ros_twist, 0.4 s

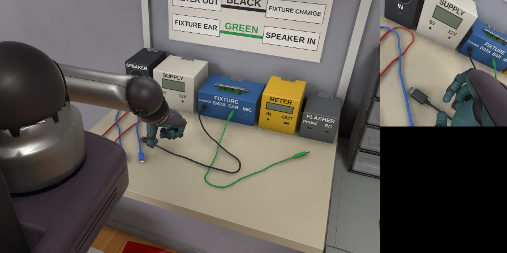R 459 -22 23, 5 17 -98, 97 -26 0, 7, tips 17 31 107, 18 63 108, 7 44 74, -10 41 66, -22 39 60. Base. Camera -256 -306 579, 80 23 -55, 28 -96 1

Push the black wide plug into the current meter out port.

twist: {linear: {x: 0.026, y: 0.038, z: -0.041}, angular: {x: 0.00, y: 0.00, z: -0.02}}
gripper: {position: 0.007}
thumb: {thumb_x: 0.000, thumb_y: 0.000, thumb_z: 0.000}
index: {index_x: 0.000, index_y: 0.000, index_z: 0.000}
middle: {middle_x: 0.000, middle_y: 0.000, middle_z: 0.000}
ring: {ring_x: 0.000, ring_y: 0.000, ring_z: 0.000}
little: {little_x: 0.000, little_y: 0.000, little_z: 0.000}
cmd_vel: {linear: {x: 0.000, y: 0.000}, angular: {z: 0.000}}
